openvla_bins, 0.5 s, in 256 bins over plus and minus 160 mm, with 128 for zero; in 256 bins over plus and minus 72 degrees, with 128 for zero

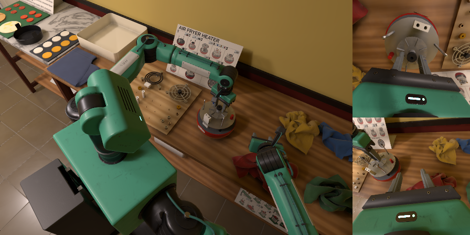R 350 82 913, 23 -29 93, 96 24 -16, 52. L 216 -52 1112, 0 58 82, -69 -59 41, 40. Base. Camera 1887, 1 -58 -81

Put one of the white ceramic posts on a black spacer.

128 128 128 128 128 128 120 124 117 115 127 128 127 92 128 128 128
